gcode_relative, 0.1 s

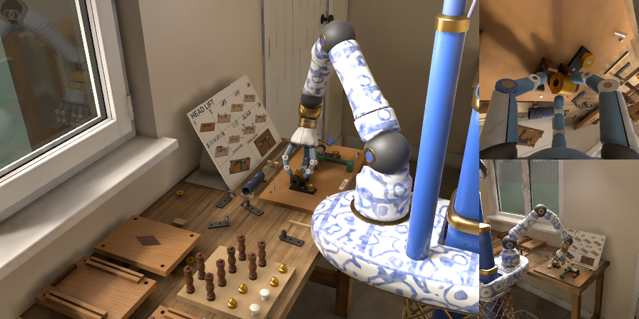R 375 -211 58, -2 45 -89, -5 89 45, 46, tips 0 -31 146, 27 15 147, -27 15 147. Base. Camera -153 1141 893, 43 -77 -47, -88 -46 -5

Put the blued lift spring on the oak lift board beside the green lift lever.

G91 G1 X0.1 Y-0.1 Z4.8 A0.0 B0.0 C0.0 S45.8
